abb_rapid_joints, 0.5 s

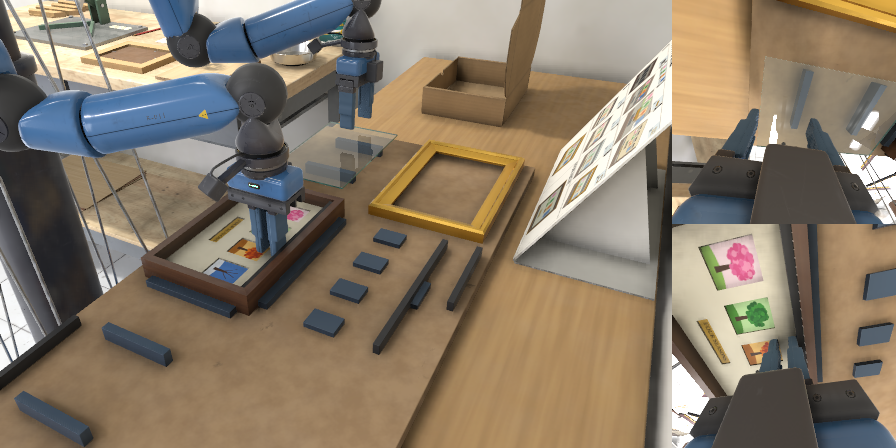R joints -26 15 86 0 -101 -64, 486 -22 49, 0 0 -100, 100 0 0, 14. L joints 29 7 102 4 -111 -28, 421 390 78, 0 -8 -100, 0 -100 8, 69. Torso joints 784. Base. Camera 886 -563 515, -40 74 -55, 88 47 -2
T_ROB_R: MoveAbsJ [-25.6,15.2,85.9,-0.1,-100.9,-64.2], vmax, fine, tool0;
T_ROB_R: g_MoveTo 14.1;
T_ROB_L: MoveAbsJ [29.3,6.7,102.5,4.1,-111.2,-28.1], vmax, fine, tool0;
T_ROB_L: g_MoveTo 69.0;
Set_torso [784.1];
Set_base [0.0,0.0,0.0];

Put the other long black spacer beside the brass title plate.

T_ROB_R: MoveAbsJ [-25.4,15.9,88.4,-0.1,-104.2,-64.4], vmax, fine, tool0;
T_ROB_R: g_MoveTo 22.1;
Set_base [0.1,0.0,0.0];
